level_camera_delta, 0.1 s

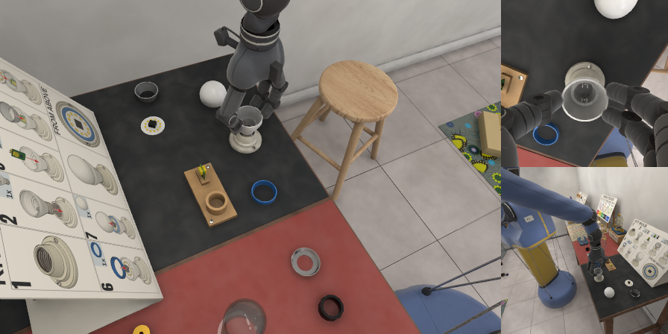R 52 581 491, 1 100 -2, 67 1 74, 47, tips 0 -37 176, 15 34 177, -15 32 177. Camera 664, 8 84 54, 100 -9 0

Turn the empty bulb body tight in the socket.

R501499501500532500485t500514496i500492498m500493498
